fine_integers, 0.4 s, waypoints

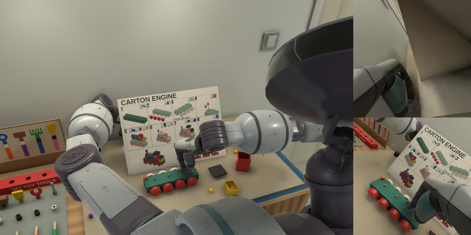R 645 31 67, -1 0 -100, 97 24 -1, 0, tips 19 47 152, 26 61 154, 9 54 86. L 947 159 9, 2 -7 -100, -22 97 -8, 10, tips 24 -37 134, 26 -79 136, 9 -54 92. Base. Camera -66 326 822, 78 -28 -56, -33 -94 2
64527,3053,6667,-19395,-24659,118,0,1878,4657,15233,2598,6108,15400,884,5424,8629,94736,15930,917,-3545,31083,-1189,956,2412,-3694,13360,2597,-7933,13554,896,-5446,9243,0,0,0

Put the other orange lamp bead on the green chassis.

64554,3056,6602,-19399,-24667,109,5,2093,4953,15181,2555,6301,15409,884,5420,8519,94824,15983,823,-3545,31086,-1188,97,2436,-4145,13362,2763,-7041,13578,897,-5449,9257,-10,-7,-2
